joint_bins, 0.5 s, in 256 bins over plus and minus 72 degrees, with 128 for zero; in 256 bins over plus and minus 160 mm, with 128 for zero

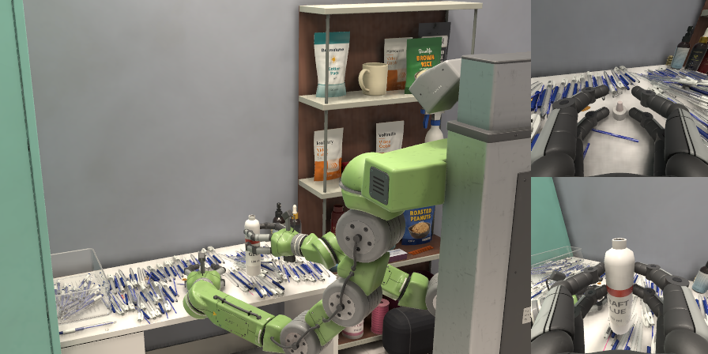R joints -48 -1 48 64 130 40 -64, 599 248 160, 89 45 -9, 45 -89 1, 34, tips 19 -24 146, 18 26 146, -18 25 146, -18 -24 146. L joints 33 13 16 69 91 -66 34, 695 365 29, 93 -34 -16, -34 -94 0, 31, tips 18 24 146, 18 -23 147, -18 -23 146, -18 23 146. Torso joints 172. Camera -1031 901 867, 88 -37 -29, -39 -92 -1

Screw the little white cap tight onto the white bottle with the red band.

128 128 128 128 128 128 128 39 128 128 128 128 128 128 128 128 128 128 128 128 128 125 133 133 121 125 139 65 128 127 128 128 129 128 128 128 128 128 128 128 128
